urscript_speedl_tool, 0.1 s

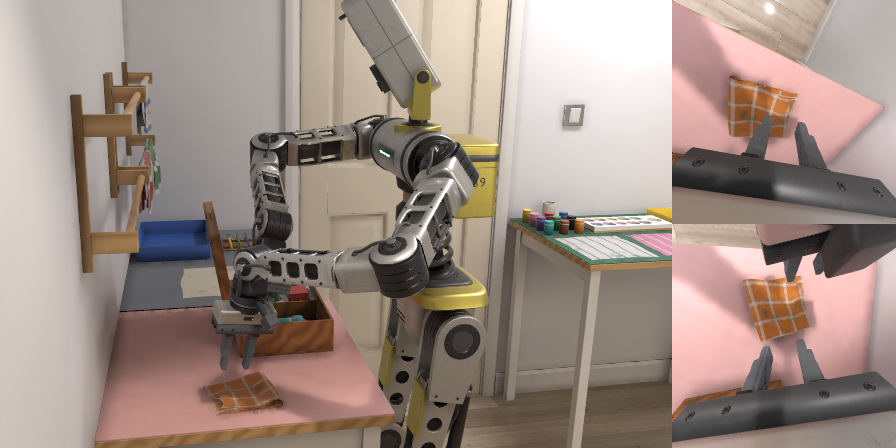R -161 585 1413, -21 95 -23, -89 -28 -36, 34. L -182 615 1296, -20 98 7, -91 -15 -40, 33. Base. Camera 716, 0 25 97, 100 -2 0

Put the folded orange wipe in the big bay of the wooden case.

speedl(in_tool([-0.097, -0.130, -0.147, 0.27, 0.01, 0.14]), a=5) # right
rq_move(170) # right
speedl(in_tool([-0.005, -0.047, -0.023, 0.11, 0.04, -0.02]), a=5) # left
rq_move(171) # left
set_base([0.000, 0.000, 0.00])
